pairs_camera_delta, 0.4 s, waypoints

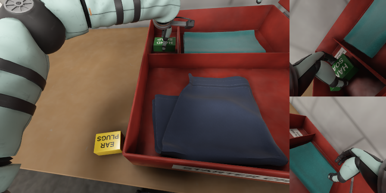R 326 -296 379, 10 55 83, 4 -83 55, 36, tips 13 15 104, 18 63 105, 3 64 105. L 80 -215 525, 2 58 82, -15 81 -57, 49, tips 13 -9 105, 17 -70 105, 4 -71 105. Base. Head 17 34. Camera 1173, -10 -58 -81

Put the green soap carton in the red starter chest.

R: position x=+0 y=+0 z=+0 grip=+1 thumb thumb_x=+0 thumb_y=+0 thumb_z=+0 index index_x=+0 index_y=+1 index_z=+0 middle middle_x=+0 middle_y=+1 middle_z=+0 | L: position x=+3 y=+16 z=+22 grip=-15 thumb thumb_x=+2 thumb_y=-31 thumb_z=-7 index index_x=-1 index_y=+22 index_z=-4 middle middle_x=+0 middle_y=+11 middle_z=-2 | base forward=+0 left=+0 turn_left=+0.0
